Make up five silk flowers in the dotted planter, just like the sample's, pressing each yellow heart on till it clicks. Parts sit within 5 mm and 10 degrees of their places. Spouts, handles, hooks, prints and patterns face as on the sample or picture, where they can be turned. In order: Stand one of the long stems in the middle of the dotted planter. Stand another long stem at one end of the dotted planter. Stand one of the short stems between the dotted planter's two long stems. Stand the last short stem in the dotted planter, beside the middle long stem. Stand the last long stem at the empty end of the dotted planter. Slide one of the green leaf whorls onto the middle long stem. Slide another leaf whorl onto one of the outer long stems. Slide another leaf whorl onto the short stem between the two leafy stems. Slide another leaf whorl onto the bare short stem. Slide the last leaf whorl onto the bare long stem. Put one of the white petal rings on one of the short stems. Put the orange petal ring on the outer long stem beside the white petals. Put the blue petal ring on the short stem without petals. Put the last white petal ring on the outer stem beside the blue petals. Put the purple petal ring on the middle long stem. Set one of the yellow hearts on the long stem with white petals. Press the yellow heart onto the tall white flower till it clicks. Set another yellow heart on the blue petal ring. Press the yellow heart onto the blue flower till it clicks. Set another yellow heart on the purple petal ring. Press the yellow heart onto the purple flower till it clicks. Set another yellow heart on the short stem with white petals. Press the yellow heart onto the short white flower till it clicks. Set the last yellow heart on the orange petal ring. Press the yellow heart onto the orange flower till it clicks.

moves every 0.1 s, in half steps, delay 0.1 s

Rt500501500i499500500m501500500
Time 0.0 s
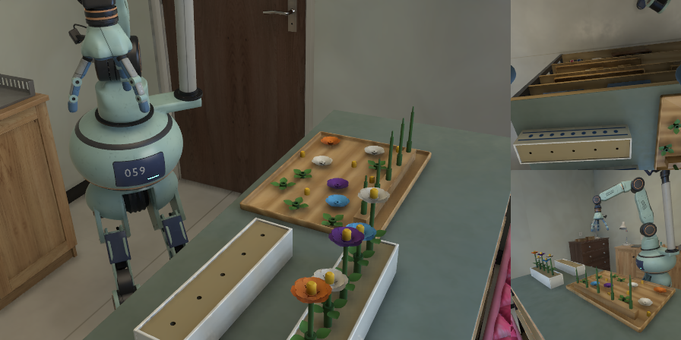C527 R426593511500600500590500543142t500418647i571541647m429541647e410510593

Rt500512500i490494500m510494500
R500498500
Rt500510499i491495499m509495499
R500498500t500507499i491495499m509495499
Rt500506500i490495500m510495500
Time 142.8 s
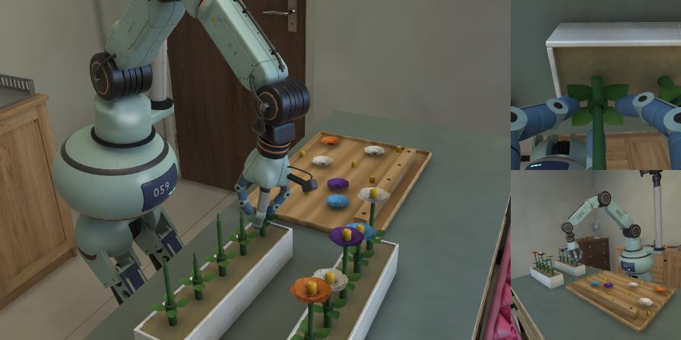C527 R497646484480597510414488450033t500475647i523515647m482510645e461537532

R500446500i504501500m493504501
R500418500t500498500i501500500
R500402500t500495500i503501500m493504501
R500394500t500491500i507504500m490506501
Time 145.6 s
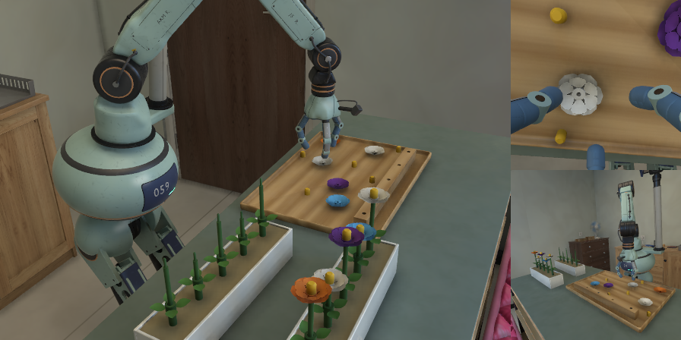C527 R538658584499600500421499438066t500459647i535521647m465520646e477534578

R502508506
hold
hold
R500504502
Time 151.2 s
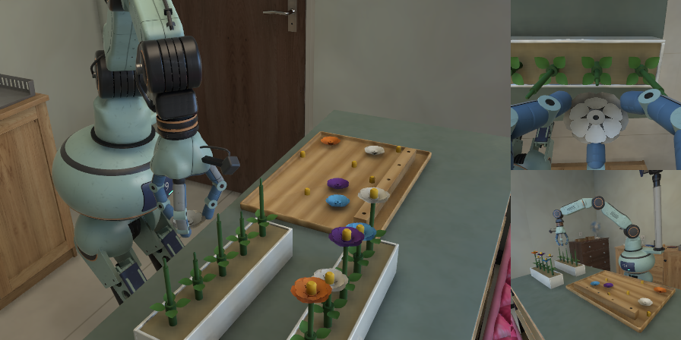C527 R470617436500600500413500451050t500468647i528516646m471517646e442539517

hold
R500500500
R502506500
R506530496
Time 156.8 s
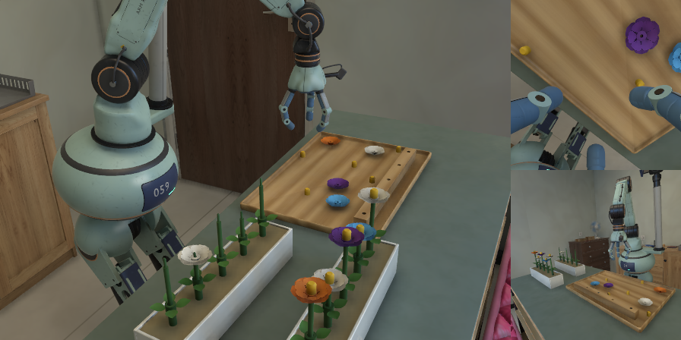C527 R528634572500600499478499402065t500459647i535521647m465520646e458520573

R539536591502482500500
R539538591502482498500
R537538592500482498500
R537540590500484500500
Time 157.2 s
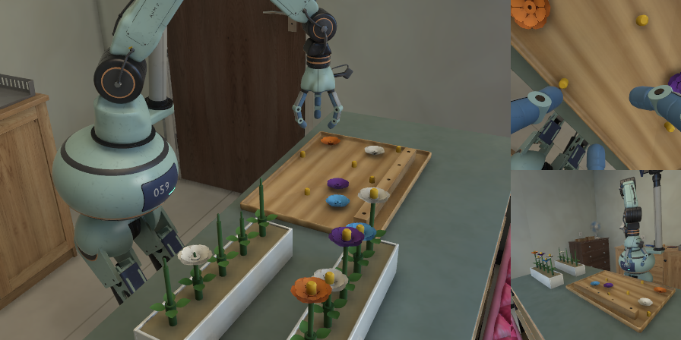C527 R537642592500600500492500400065t500459647i535521647m465520646e468526581

R537544588502484500500
R535550584502486498500
R531552576502488498500
R523552556
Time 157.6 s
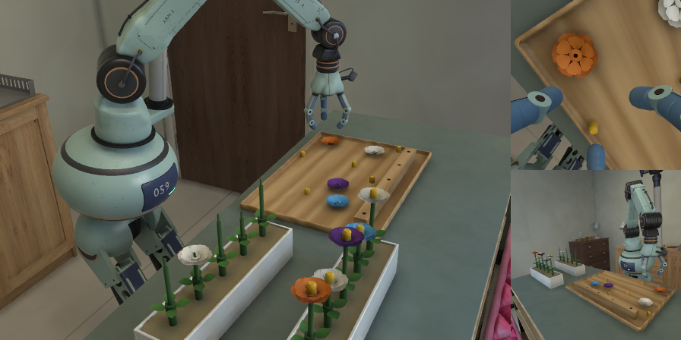C527 R544651611500600500504500400065t500459647i535521647m465520646e479536590

R514546532500496500500
R508526514
R502508504
hold
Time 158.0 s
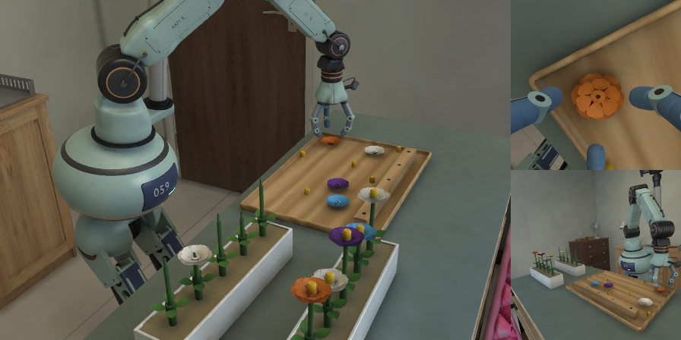C527 R548661620500600499508499400065t500459647i535521647m465520646e485544596

hold
R500498500500484498500t500501500i499499500m501500500
R500496500500468498500t500503500i497498500m503498500
R500496498500462500500t500501500i500499500m500500501
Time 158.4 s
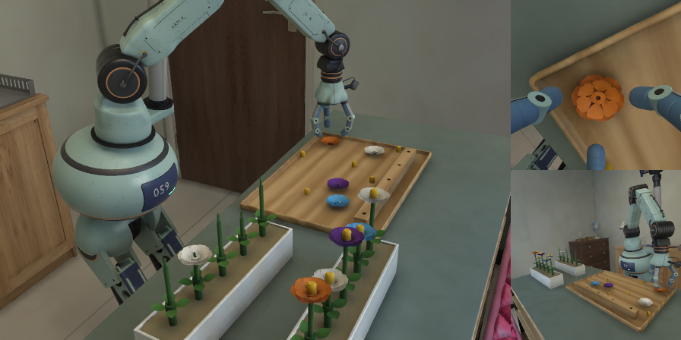C527 R548661620501600500513500401065t500459647i535521647m465520646e484543596

R500496498500462502500t500503500i497498500m503498500
R502496500500462500500t500499500i499500500m499500500
R502498500500460500500t500499500i500501500
R502500498500462500500t500499500i501501500
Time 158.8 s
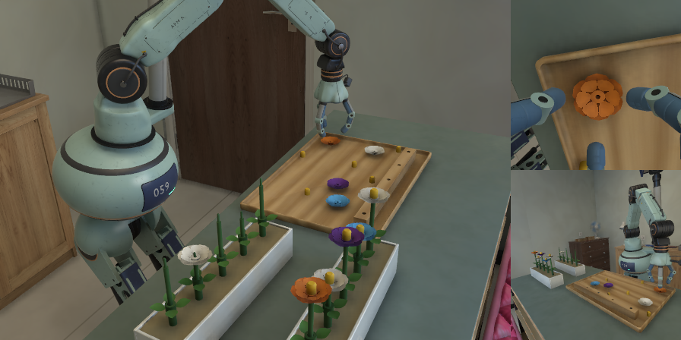C527 R548660620501600500541500409060t500462647i533519647m467519647e484543596

R502502498500462500500i501500500
R502502500500462500500
R502502500500462500500
R502504500502464500500
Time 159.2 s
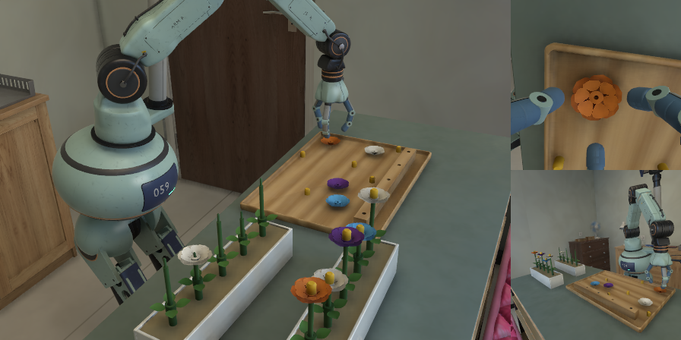C527 R548660619500600500566500425062t500461647i534519647m466519647e484543596

R500504498502466500500
R500502498500478500500
hold
hold
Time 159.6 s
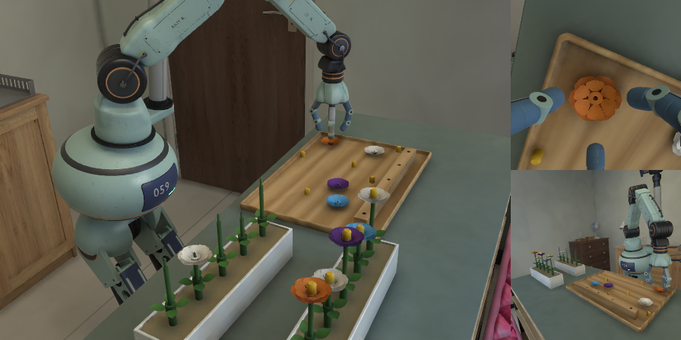C527 R549660619500600501582500442062t500461647i534519647m466519647e485543595

R500508502
R500516502498502500500
R500526502
R500532502
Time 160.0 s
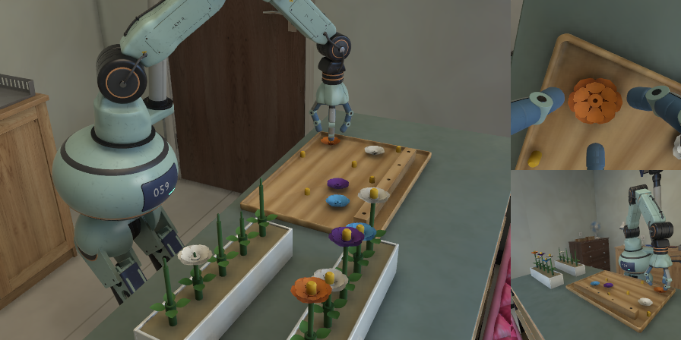C527 R549662619500600500582500442062t500461647i534519647m466519647e485544596

R500530500
R500524500
hold
R500502500
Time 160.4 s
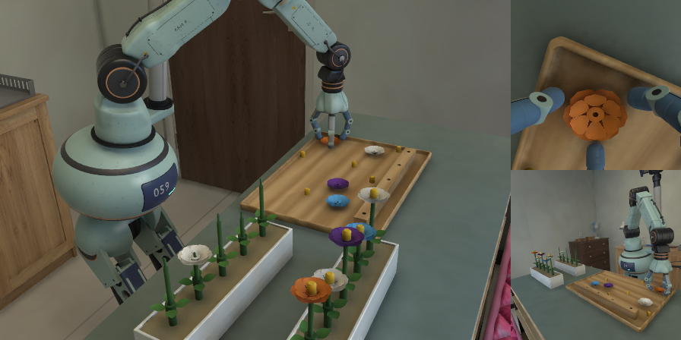C527 R549668620500600500581500442062t500461647i534519647m466519647e488548597

Rt500505500i496498500m504498500
hold
Rt500505500i496498500m504498500
Rt500505500i496498500m504498500
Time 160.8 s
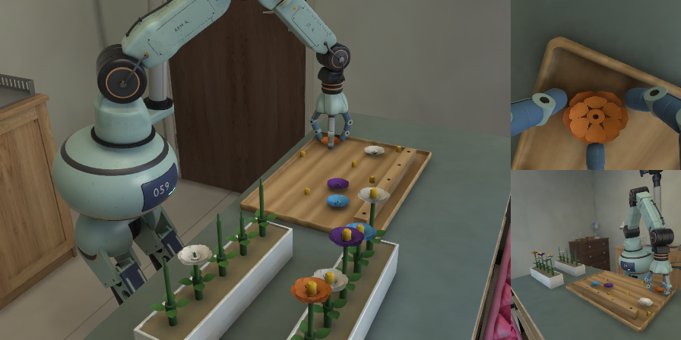C527 R549669620500600500581500442056t500464647i531518647m468518647e488548597

Rt500505500i496498500m504498500
Rt500505500i496498500m504498500
Rt500502499i497498499m503498499
Rm503498499
hold
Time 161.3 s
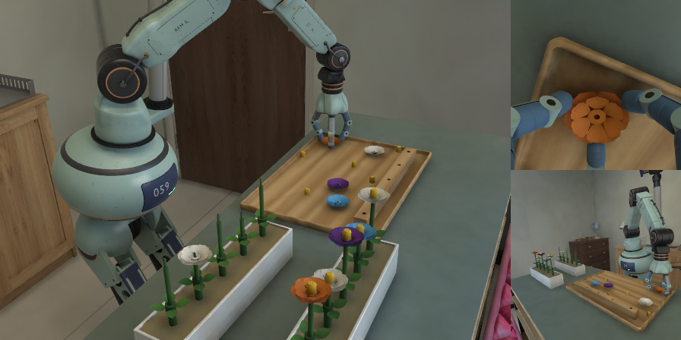C527 R549669620500600500581500442050t500468647i529517647m471517647e488548597

hold
hold
R498476494
R494452484
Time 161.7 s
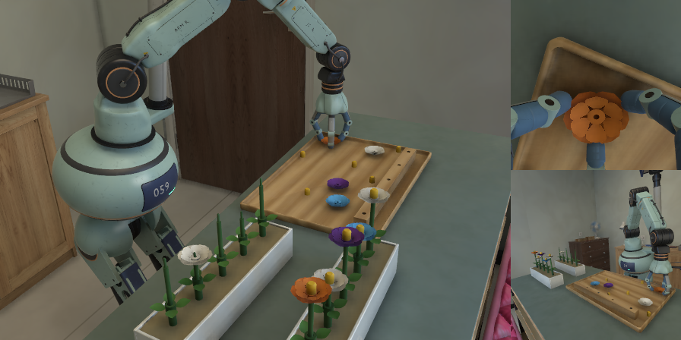C527 R549668620500600500581500442050t500468646i529516647m471517647e488548597

R481440460
R469442434
R465446416
R463454412500498502500
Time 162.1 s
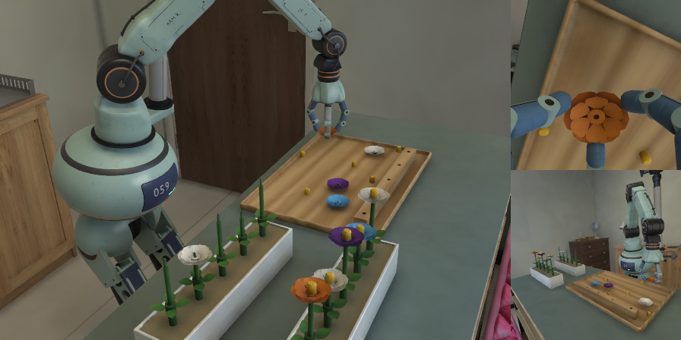C527 R544656609501600500581499442050t500468646i529516647m471517647e481538591

R461458411
R461462411
R459464409
R459464407498498500500
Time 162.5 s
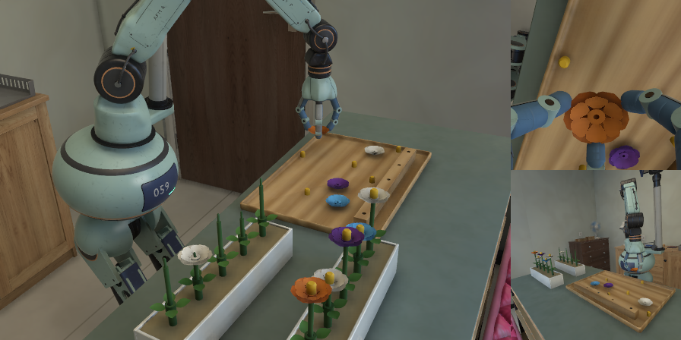C527 R536647589500600501582500443050t500468646i529516647m471517647e471528581

R459466407
R459468407
R461468407
R461470407498498502500
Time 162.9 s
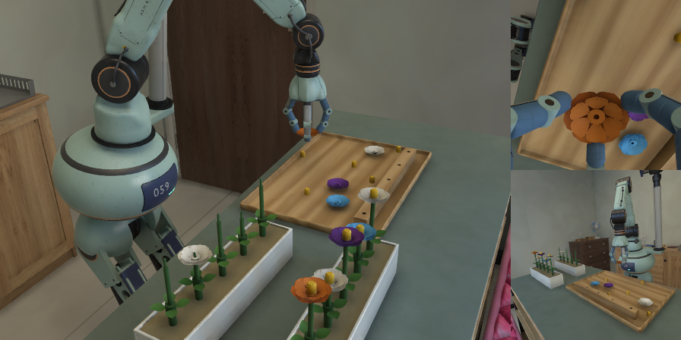C527 R526639569501600500582500443050t500468646i529516647m471517647e461521573

R459472409
R459472407
R459470405
R459472405
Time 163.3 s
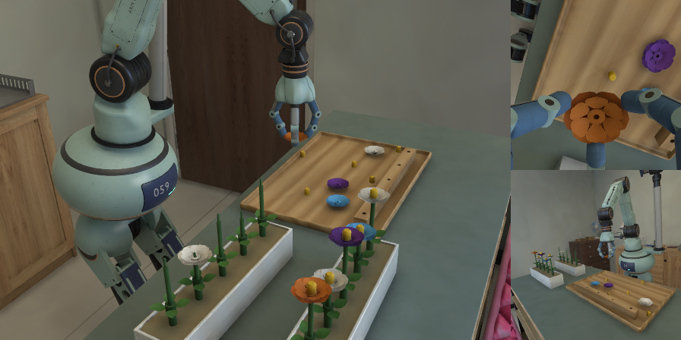C527 R518633548500600500583500444050t500468646i529516647m471517647e452517567

R459474407498498502500
R461474407
R459474407500498500500
R459474405
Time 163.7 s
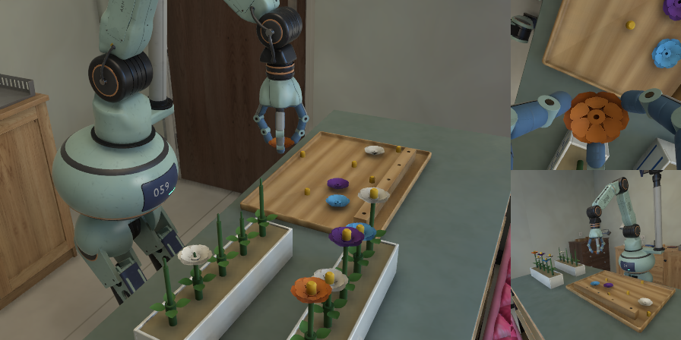C527 R509627527500600500584500445050t500468646i529516647m471517647e446516563

R459476405
R461476405498498502500
R459478405
R457478405
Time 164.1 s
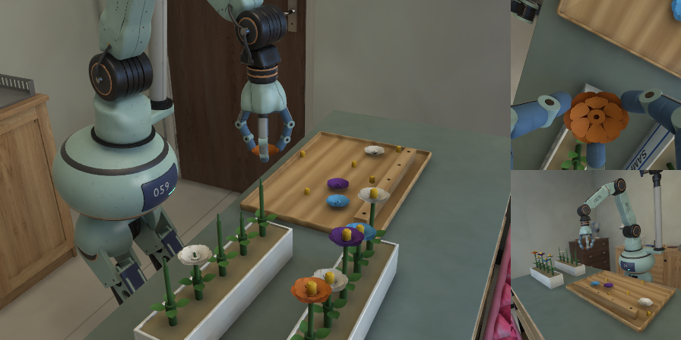C527 R500621506500600501584500446050t500468646i529516647m471517647e444516558

R459478405498500500500
R459478405
R459478407498498500500
R459480405
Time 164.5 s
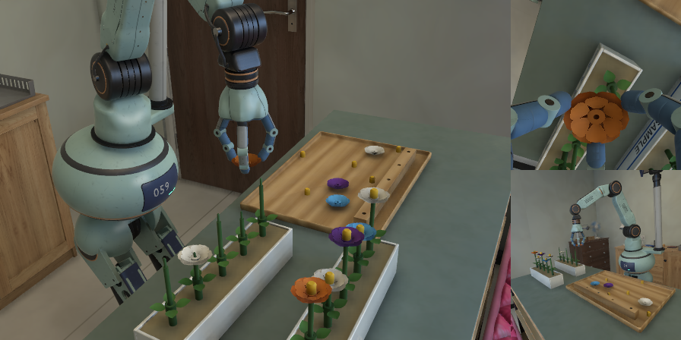C527 R490616485501600501585500447050t500468646i529516647m471517647e443518550

R459480405
R457480405
R457482405498498502500
R459482405
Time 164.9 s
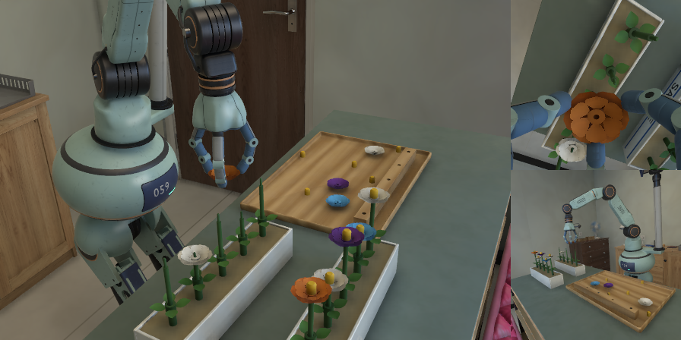C527 R481612464500600500585500447050t500468646i529516647m471517647e443523539

R459484405
R457486405
R457486403498498500500
R459488403
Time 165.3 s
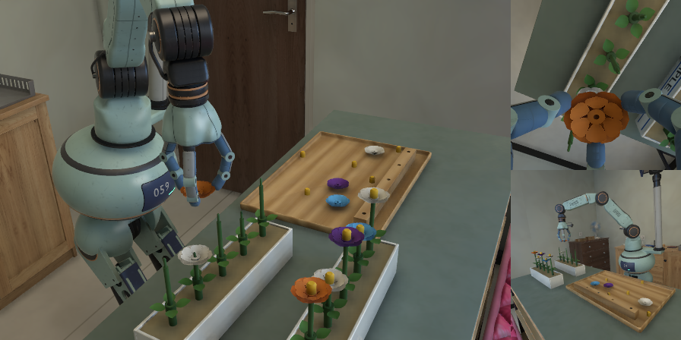C527 R472608443500600500586500448050t500468646i529516647m471517647e442532525

R459492405
R461498409
R469508426
R479514450
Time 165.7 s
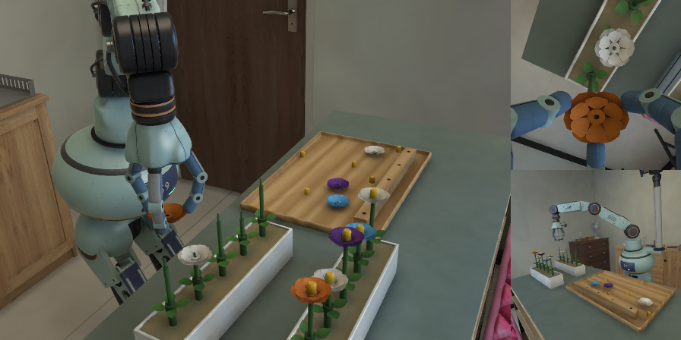C527 R463607423500600500586500449050t500468646i529516647m471517647e440549508

R490510476
R498504492
hold
hold
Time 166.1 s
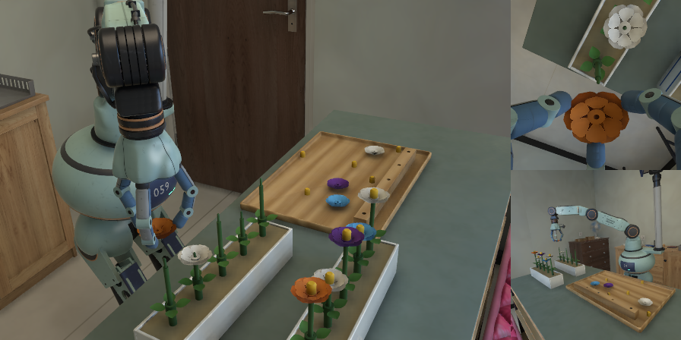C527 R461609418500600500586500449050t500468646i529516647m471517647e438559501

R504528508500498498500
R504554518500496498500
R502552516
R502538506
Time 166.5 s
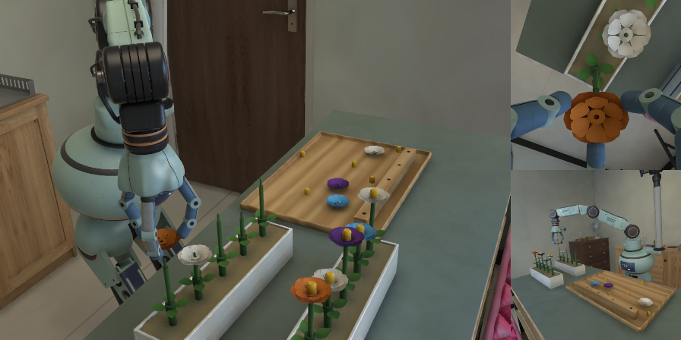C527 R462616420501600500587499450050t500468646i529516647m471517647e439554504

R500522500
hold
hold
hold
R500500498
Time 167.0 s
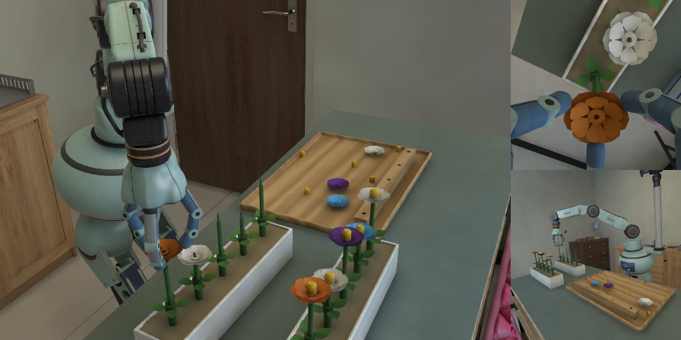C527 R462620420501600500587499450050t500468646i529516647m471517647e439553504

R500504498
R500512500
R500518500
R500520500
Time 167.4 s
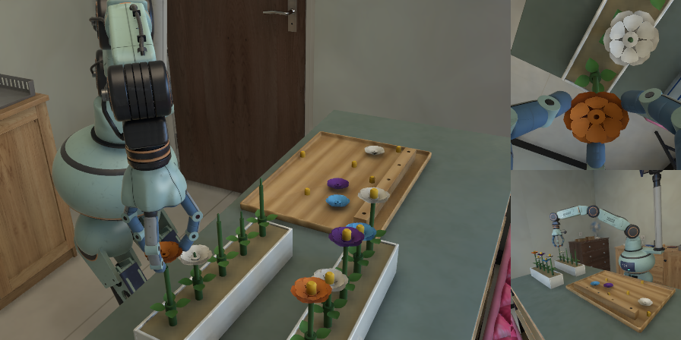C527 R462621420501600500587499450050t500468646i529516647m471517647e439553504

R500522500
R500514500
R500504500
hold
